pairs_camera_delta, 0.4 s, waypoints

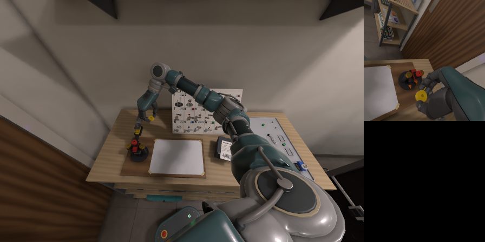R -154 -19 607, 0 64 77, -76 50 -42, 19, tips 14 31 124, 24 65 125, 6 64 125, -10 43 56, -22 42 51. Base. Head -29 50. Camera 695, 0 -64 -77

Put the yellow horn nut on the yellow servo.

position x=-83 y=+12 z=+23 rotation rx=+0.5 ry=-12.8 rz=-15.5 grip=-15 thumb thumb_x=+1 thumb_y=+12 thumb_z=-3 index index_x=-1 index_y=-6 index_z=-1 middle middle_x=+0 middle_y=-5 middle_z=-2 ring ring_x=+0 ring_y=+0 ring_z=+0 little little_x=+1 little_y=-1 little_z=+0 | base forward=+0 left=+0 turn_left=+0.0 | head pan=+0.1 tilt=+0.0
